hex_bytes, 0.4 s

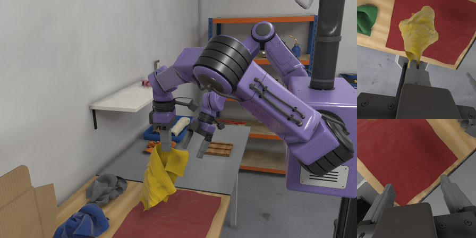R 39 507 1109, -42 88 -22, -62 -10 78, 84. L -49 391 889, 1 100 0, 21 0 98, 2. Base. Camera 732, -1 32 95, 100 3 0

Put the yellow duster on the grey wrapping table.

7FB7F87F27F77F7816236800800800800800800F75800800800
